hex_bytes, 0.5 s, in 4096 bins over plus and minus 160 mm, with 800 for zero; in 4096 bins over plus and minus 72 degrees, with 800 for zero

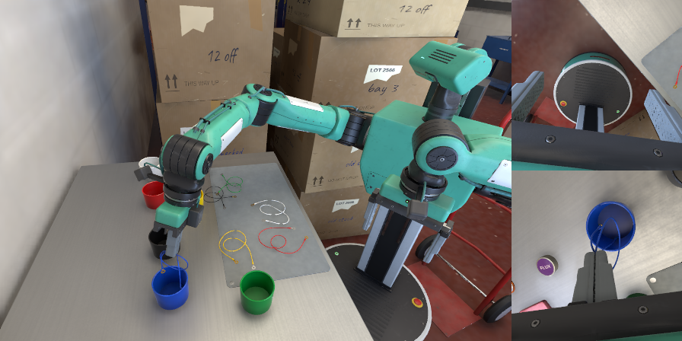R -152 477 404, -20 96 -20, 17 23 96, 0. L 298 418 398, 0 100 0, -75 0 66, 110. Camera 641, 2 56 83, 100 -4 0

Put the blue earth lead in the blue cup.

7FF85E9C57FF7F847EFFF800800800800800800000
